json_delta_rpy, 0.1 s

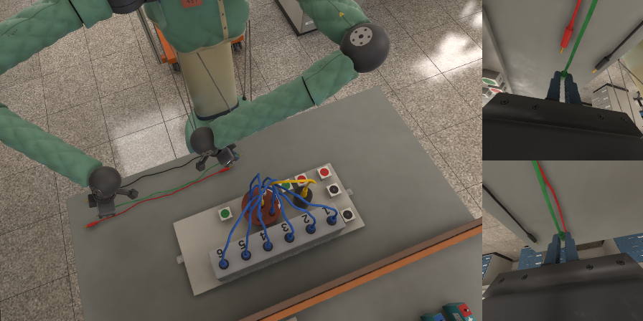R 609 -565 924, 0 -44 -90, 100 0 0, 10. L 578 -83 918, -6 41 -91, -99 -14 0, 10. Base. Camera 1082 -183 1952, -42 10 -90, 35 93 -6

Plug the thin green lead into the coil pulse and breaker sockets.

{"right": {"position": {"x": 9.0, "y": 18.2, "z": 4.9}, "rotation": {"roll": 3.9, "pitch": -0.1, "yaw": -0.9}, "grip": 0.00}, "left": {"position": {"x": 8.9, "y": 12.7, "z": 4.8}, "rotation": {"roll": -3.9, "pitch": -0.8, "yaw": 1.2}, "grip": 0.00}}
